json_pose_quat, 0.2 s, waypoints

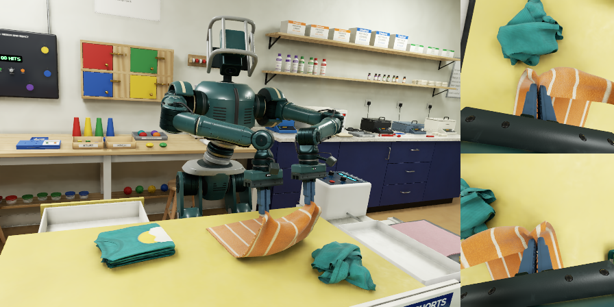R 596 -83 980, 21 2 -98, 9 -100 0, 4. L 567 102 985, 22 2 -98, 10 -100 0, 4. Base. Camera 1398 -563 1368, -89 39 -23, 39 92 8
{"right": {"position": [0.596, -0.083, 0.980], "rotation": [0.005, -0.994, -0.044, -0.103], "gripper": 0.004}, "left": {"position": [0.567, 0.102, 0.985], "rotation": [0.006, -0.993, -0.048, -0.110], "gripper": 0.004}, "base": [0.000, 0.000, 0.000]}

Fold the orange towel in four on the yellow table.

{"right": {"position": [0.599, -0.083, 0.961], "rotation": [0.003, -0.995, -0.045, -0.091], "gripper": 0.001}, "left": {"position": [0.569, 0.102, 0.964], "rotation": [0.005, -0.994, -0.048, -0.101], "gripper": 0.000}}
